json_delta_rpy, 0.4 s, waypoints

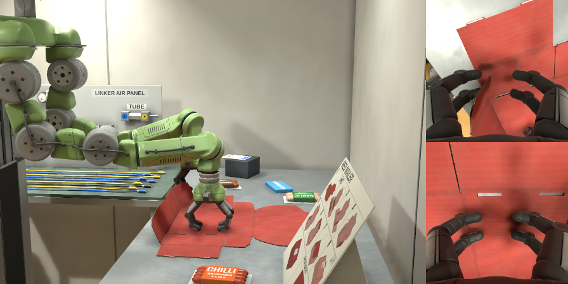R 582 -71 1, 1 0 -100, -100 2 -1, 47, tips 18 -31 131, 18 32 130, -18 32 130, -18 -31 130. L 513 203 36, 7 -4 -100, 93 -36 8, 47, tips 18 31 130, 18 -31 130, -18 -33 131, -18 31 131. Base. Camera 702 -1568 531, -7 98 -17, 100 7 -1

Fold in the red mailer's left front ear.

{"right": {"position": {"x": -4.1, "y": -1.2, "z": -21.9}, "rotation": {"roll": -0.1, "pitch": 0.3, "yaw": 0.3}, "grip": 0.40, "thumb": {"thumb_x": -0.3, "thumb_y": -1.2, "thumb_z": 1.2}, "index": {"index_x": 0.0, "index_y": 0.8, "index_z": 4.5}, "middle": {"middle_x": 0.0, "middle_y": 3.4, "middle_z": 4.1}, "ring": {"ring_x": 0.0, "ring_y": -2.5, "ring_z": 1.3}}, "left": {"position": {"x": 28.9, "y": -44.7, "z": 14.2}, "rotation": {"roll": -2.8, "pitch": -0.7, "yaw": -17.4}, "thumb": {"thumb_x": 0.0, "thumb_y": -0.1, "thumb_z": 0.0}, "index": {"index_x": 0.0, "index_y": -0.3, "index_z": 0.1}, "middle": {"middle_x": 0.0, "middle_y": 1.1, "middle_z": -1.1}, "ring": {"ring_x": 0.0, "ring_y": 0.0, "ring_z": 0.1}}, "base": {"forward": 0.1, "left": 0.0, "turn_left": 0.0}}
